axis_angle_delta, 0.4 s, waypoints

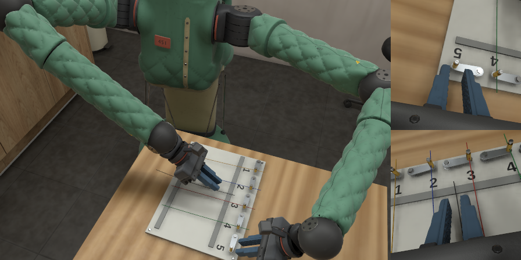R 684 264 845, 8 76 -64, 99 -11 0, 14. L 862 364 852, -9 -70 -70, -99 13 0, 18. Base. Camera 1289 332 1679, -68 -15 -71, -22 98 1

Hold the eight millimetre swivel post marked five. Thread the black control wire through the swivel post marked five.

right position: -0.1 -0.1 -0.1; rotation: -0.47 0.64 0.60 0.2
left position: 0.1 0.0 -0.1; rotation: -0.06 0.59 -0.80 0.1
